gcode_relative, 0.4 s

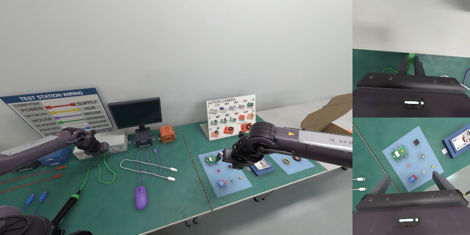R 497 -168 178, 34 0 -94, 0 -100 0, 110. L 472 572 50, 31 15 -94, 45 -89 0, 15. Base. Camera 140 21 709, 76 17 -63, 22 -98 0

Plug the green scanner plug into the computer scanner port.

T1 G91 G1 X-0.4 Y-0.3 Z0.2
T2 G91 G1 X0.0 Y0.0 Z0.0 A0.0 B-0.1 C0.1 S31.8
M100 (base) -0.2 -0.3 0.0
